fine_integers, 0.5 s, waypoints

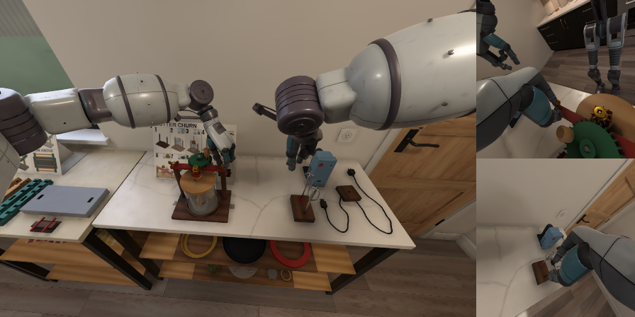R 551 -153 317, 0 0 -100, 70 -71 0, 10, tips 21 36 154, 23 80 155, 9 54 93. L 617 94 238, 1 -1 -100, 62 78 0, 2, tips 22 -41 153, 24 -73 154, 9 -54 84. Base. Head 4 41. Camera 142 6 675, 76 5 -65, 6 -100 0
55146,-15316,31731,-29026,-11960,-65,1028,2113,3616,15360,2338,7960,15456,875,5409,9322,61703,9394,23769,10354,29570,-86,241,2216,-4062,15258,2409,-7276,15432,879,-5409,8384,0,0,0,614,7097

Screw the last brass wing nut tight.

55143,-15356,31793,-29013,-11957,-81,1035,2186,3652,15291,2332,7972,15459,873,5414,9337,61593,9432,23791,21479,22914,57,255,2115,-4084,15216,2400,-7196,15458,883,-5437,8388,10,10,0,612,7097
